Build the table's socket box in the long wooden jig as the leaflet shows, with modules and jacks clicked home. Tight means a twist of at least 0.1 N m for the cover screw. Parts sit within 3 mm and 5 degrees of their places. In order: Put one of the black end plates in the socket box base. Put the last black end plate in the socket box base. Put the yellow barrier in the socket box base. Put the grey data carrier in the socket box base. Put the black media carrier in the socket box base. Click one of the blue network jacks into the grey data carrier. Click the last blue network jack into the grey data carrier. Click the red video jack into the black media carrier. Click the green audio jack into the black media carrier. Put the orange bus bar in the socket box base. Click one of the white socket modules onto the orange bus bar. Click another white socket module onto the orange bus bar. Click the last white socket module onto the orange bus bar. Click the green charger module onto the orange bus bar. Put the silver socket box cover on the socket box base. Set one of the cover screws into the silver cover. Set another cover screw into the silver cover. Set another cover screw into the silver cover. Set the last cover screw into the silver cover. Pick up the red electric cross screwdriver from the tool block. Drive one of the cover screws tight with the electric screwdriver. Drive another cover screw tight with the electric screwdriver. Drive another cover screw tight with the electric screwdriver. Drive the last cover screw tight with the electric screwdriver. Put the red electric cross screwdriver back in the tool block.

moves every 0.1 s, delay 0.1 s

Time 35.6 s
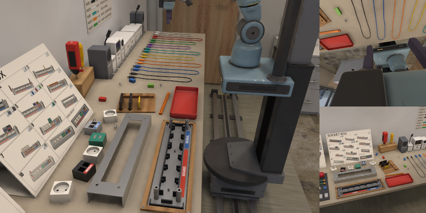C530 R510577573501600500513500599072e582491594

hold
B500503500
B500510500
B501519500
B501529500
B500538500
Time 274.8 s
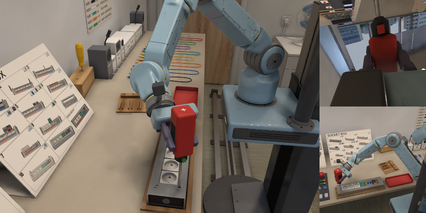C530 R508594366528541413595499530041e527524468

hold
R500506499
hold
hold
hold
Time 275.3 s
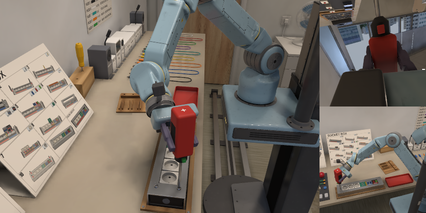C530 R508594366528541413595498530041e527524467

hold
hold
hold
hold
R499506500
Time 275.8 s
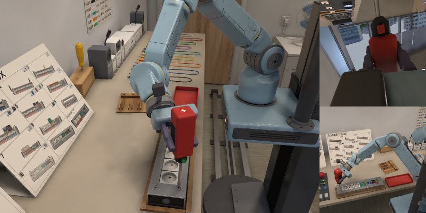C530 R508594366528541413595498530041e527524467

hold
hold
R500505499
hold
hold
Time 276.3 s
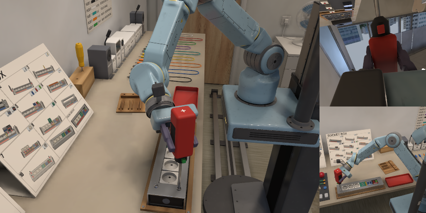C530 R508594366529541413595498531041e527525467

R499506500
hold
hold
R499505499
hold
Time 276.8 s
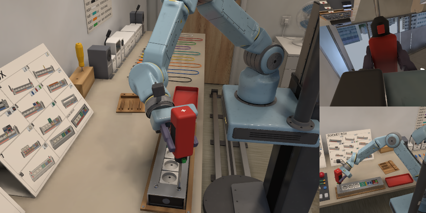C530 R508594366530541414595499532041e527525467

hold
hold
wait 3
R500503499500496500500
R501500499500491500500
R501497499500493501500
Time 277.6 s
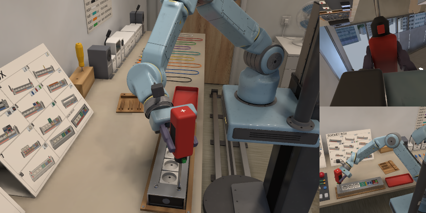C530 R508594366534541415593498536041e527525467

R501492501
R501485506
R502481514
R505483531500501500500
R507487548500502499500
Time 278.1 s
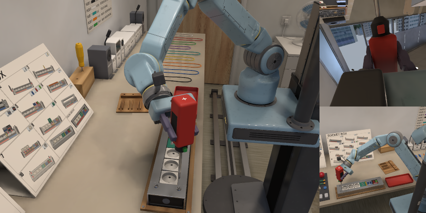C530 R509588370536541416592499539041e528523469

R508491556500502499500
R508495557500502500500
R509498556
R509499558500501499500
R509501558500502499500
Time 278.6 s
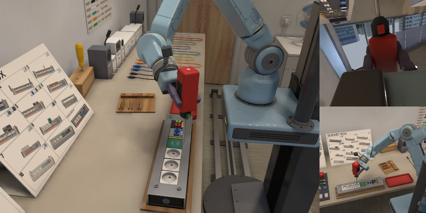C530 R514584401533540415593499536041e536509488

R509502557500502500500
R509503558501502500500
R508504557501502499500
R508507553500502499500
R507509547
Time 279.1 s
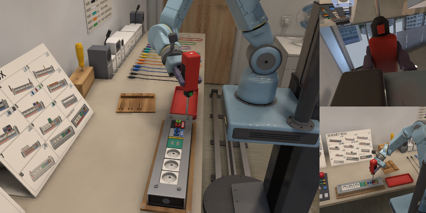C530 R518585432529541413595499531041e546501504

R505509533500501499500
R502508519
R501507508
R500504503
hold
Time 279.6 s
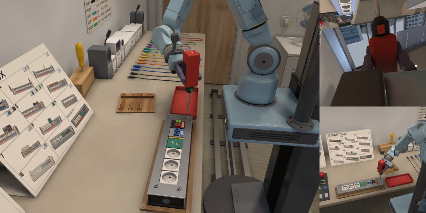C530 R520590445528540413595499530041e547501512

hold
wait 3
R500502500
R501505500
R501506500
R500504500
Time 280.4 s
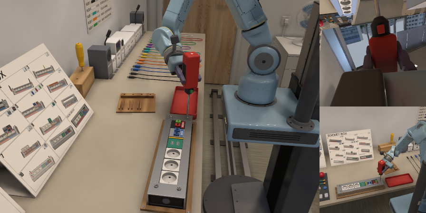C530 R520591445528540413595499530041e546502512

R500503500
R500503500
R500504500
hold
hold
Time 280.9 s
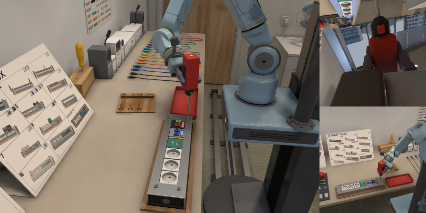C530 R520592445528540413595498530041e545503512

R501503500
hold
hold
hold
hold
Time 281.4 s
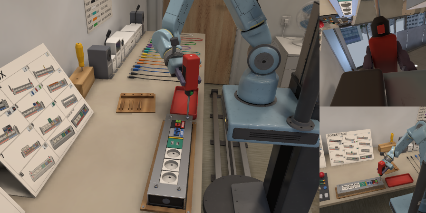C530 R520592445528540413595498530041e545503512

hold
hold
R500503500
hold
hold
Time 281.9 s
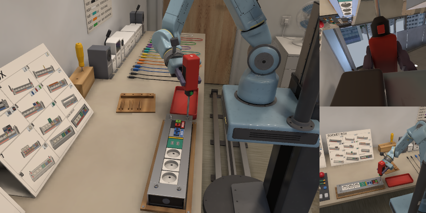C530 R520592445528540413595498530041e545503512

hold
R501503500
hold
hold
R500503500
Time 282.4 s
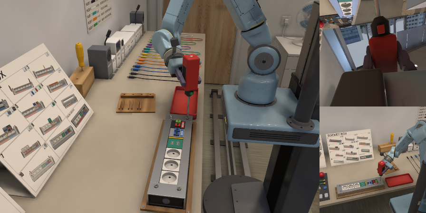C530 R520593445528540413595499530041e544503512

hold
hold
R500503500
hold
hold
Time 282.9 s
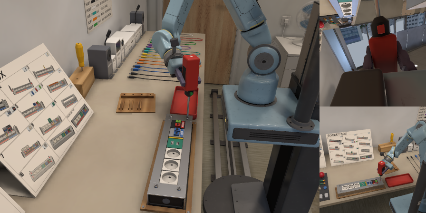C530 R520593445528540413595498530041e544503512

R501503500
hold
hold
R500503500
hold
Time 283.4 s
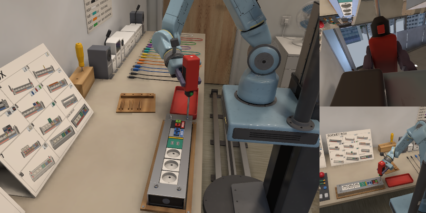C530 R520593445528540413595498530041e544503512

R500503500
hold
hold
R501503500
hold
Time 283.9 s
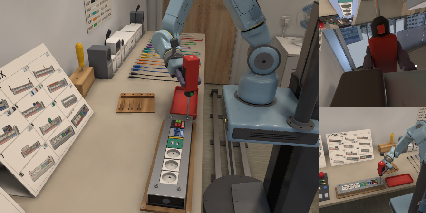C530 R520593445528540413595498530041e544503512

R500504500
hold
R500503500
hold
hold
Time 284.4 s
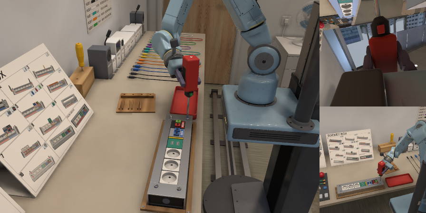C530 R520593445528540413595498530041e544504512

hold
R501503500
hold
hold
R500504500
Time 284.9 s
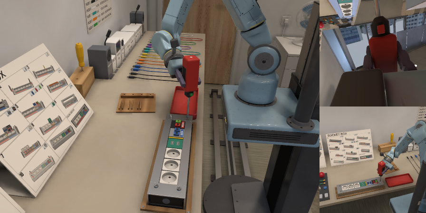C530 R520593445528540413595498530041e544504512

hold
hold
hold
hold
hold
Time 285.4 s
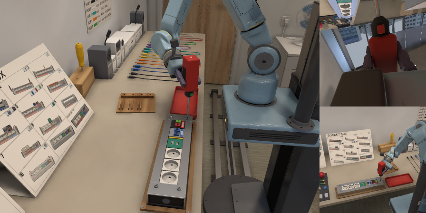C530 R521593445530540413595498532041e543504512

hold
hold
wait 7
R501500499500496501500
R502497499500491501500
R501493499500493500500
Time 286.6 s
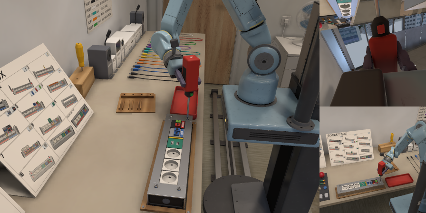C530 R521593445532540414594499534041e543504512

R500490500
R497485501
R490482502500502500500
R476487504500505500500
R465496506500507500500
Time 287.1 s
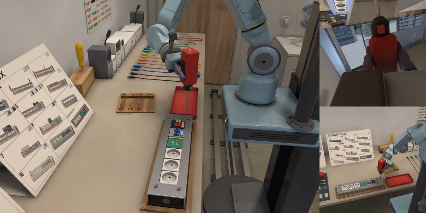C530 R519587445536540416592499538041e546502512

R470505505500506500500
R483509503500504500500
R493506501
R498503501
hold
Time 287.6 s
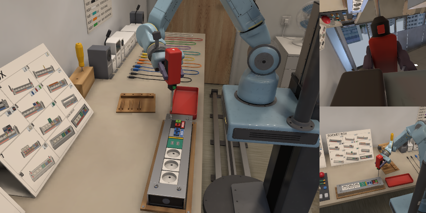C530 R507589447528540413595499530041e541505513

hold
R500500500
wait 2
R500500500
R500505500
R500509500
R500508500500501499500
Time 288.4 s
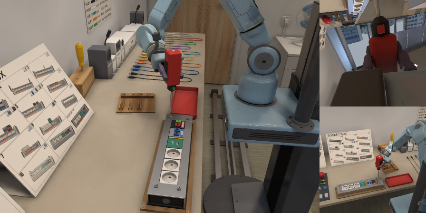C530 R507590447528541413595499530041e540506513

R501504500
R500503500
R500503500
hold
hold
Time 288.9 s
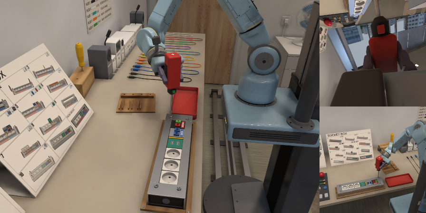C530 R507592447528540413595498530041e539507514

R500503500
hold
hold
hold
R501503500
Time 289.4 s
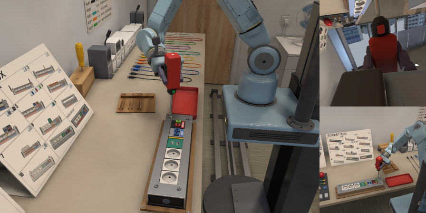C530 R507592447528540413595498530041e538507514

hold
R500503500
hold
R500503500
hold
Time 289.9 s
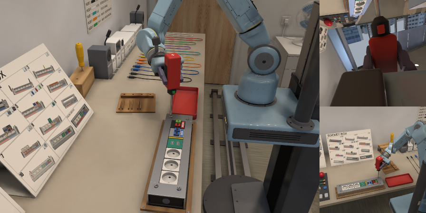C530 R507593447528540413595498530041e538508514

hold
R501503500
hold
R500503500
hold
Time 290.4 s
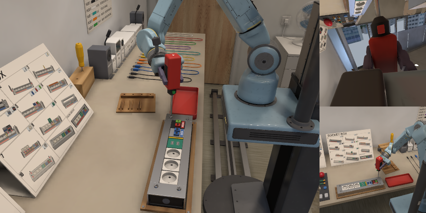C530 R507593447528540413595499530041e538508514

R500503500
hold
hold
R500504500
hold
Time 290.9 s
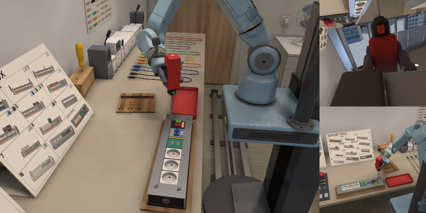C530 R507593447528540413595498530041e538508514

R501503500
hold
hold
R500503500
hold
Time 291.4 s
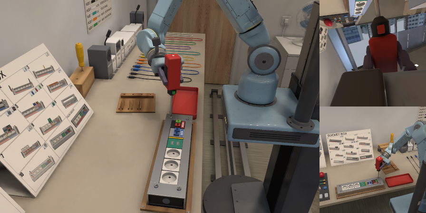C530 R507593447528540413595499530041e538508514

R500503500
hold
R500504500
hold
hold
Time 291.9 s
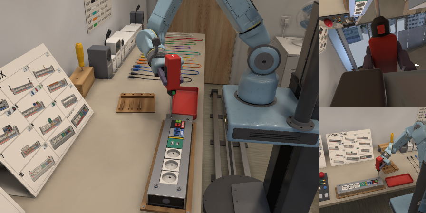C530 R507593447528540413595498530041e538508514

R501503500
hold
hold
R500503500
hold
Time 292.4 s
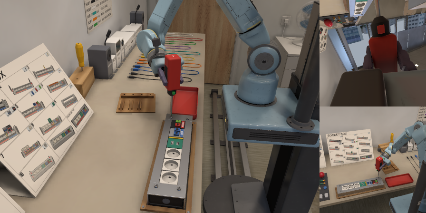C530 R507594447528540413595498530041e538508514

R500503500
R500504500
hold
hold
R500503500
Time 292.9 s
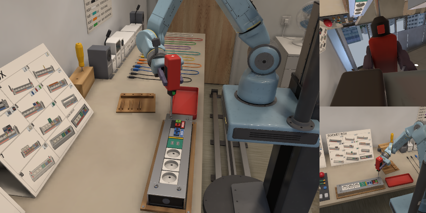C530 R507594447528540413595498530041e537508514

hold
hold
hold
hold
hold
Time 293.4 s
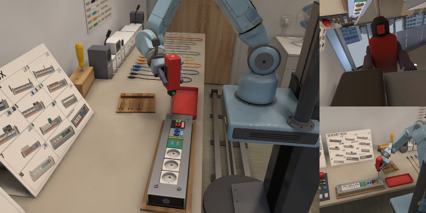C530 R507594447530540413595498532041e537508514

hold
hold
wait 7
R501501500500496500500
R502499499500491500500
R501496499500492500500
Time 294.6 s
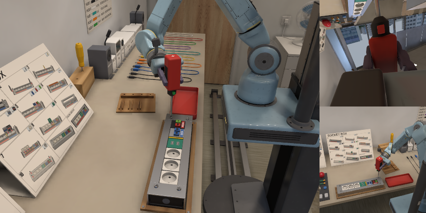C530 R507594447531540414594498533041e537509514

R500491500
R497485503500502500500
R490481507500507500500
R475482517500515500500
R462485527500522500500
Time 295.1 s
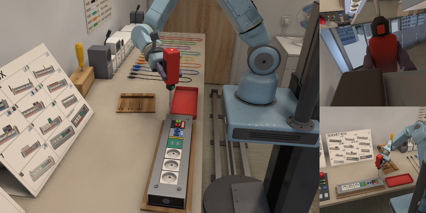C530 R505588448533540415594499535041e540507514

R454489533500527500500
R452491534500528500500
R452494535500528500500
R452495536500529500500
R451496537500530500500
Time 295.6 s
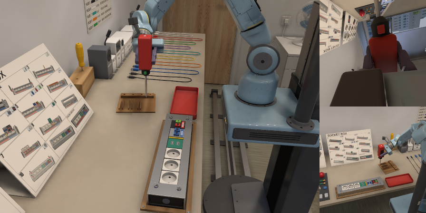C530 R481582465490541409599498488041e545504518

R451497537500529500500
R453498537500529500500
R453498538500529501500
R453498538500529501500
R452499539500530500500
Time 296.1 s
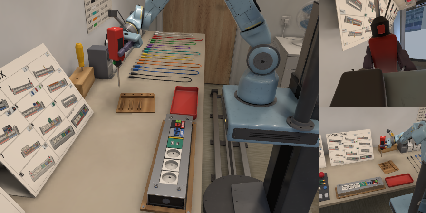C530 R454581486443541428578499438041e544505518

R454501539500529500500
R454501539500529500500
R455502539500529500500
R456503539501529500500
R460505536501527500500
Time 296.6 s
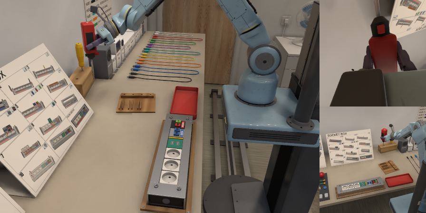C530 R428581508414541469534499406041e536509514

R465506532500524500500
R476505522500517501500
R485505512500510501500
R493504505500505500500
R498503502
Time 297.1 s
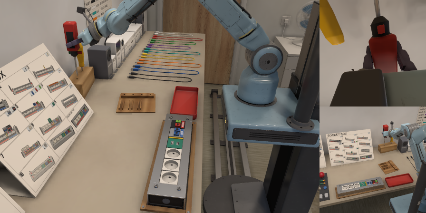C530 R412585523409541502497500400041e525518504

hold
hold
R500500499
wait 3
R500501500
R500503499500500501500
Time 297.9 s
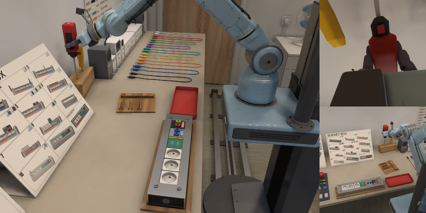C530 R411586523409541504496500400041e524519503

R500505499
R500508500
R500511501
R500514500
R501518500
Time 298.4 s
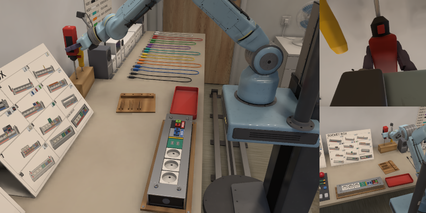C530 R411590523409540504496500400041e522521502

R501521500
R500520500
R500517500
R500513500
R500510500
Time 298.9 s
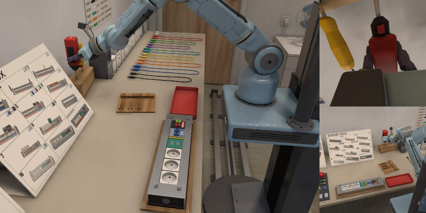C530 R411600523409540504496500400041e518527500

R500506500
R500504500
hold
hold
hold
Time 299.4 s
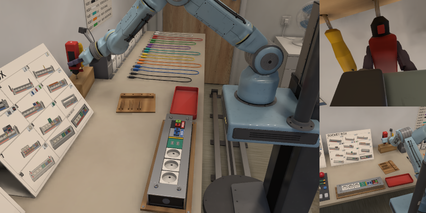C530 R411604523409541504496500400041e516529499

R500500500500500500514
hold
hold
hold
hold
hold
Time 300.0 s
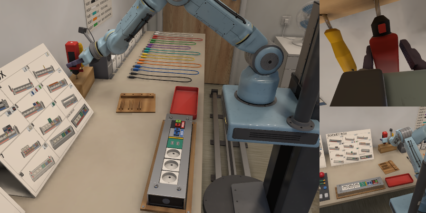C530 R411604523409540504496500400055e516529499

R501500501
R502500502
R505498503
R510497503e506492504
R517496502e509488502
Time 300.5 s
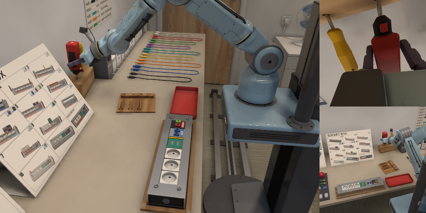C530 R412603524409541504496500400055e517528500

R524496500e512485498
R528494498
R532493498
R531493499
R527494499
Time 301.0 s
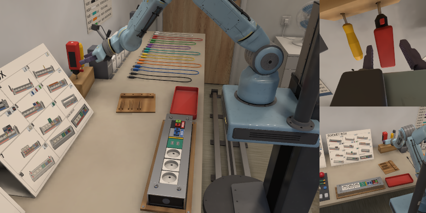C530 R426600524409540504496500400055e524519499

R521496500
R514497500
R508499500
hold
hold
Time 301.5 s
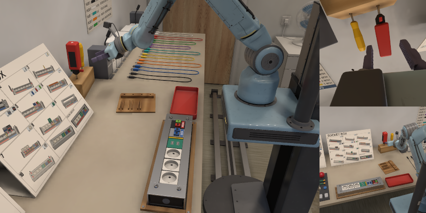C530 R436598524409540504496500400055e530514498

hold
hold
hold
hold
hold
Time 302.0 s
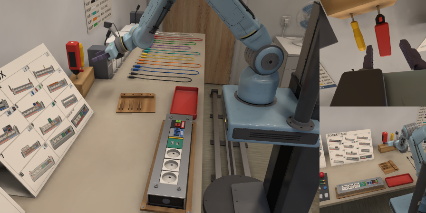C530 R436598524409541504496500400055e530514498

hold
hold
hold
hold
hold
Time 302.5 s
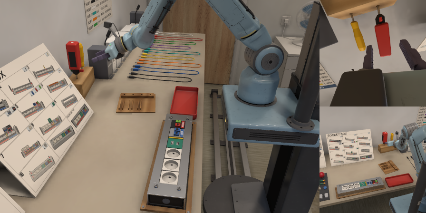C530 R436598524409541504496500400055e530514498

done
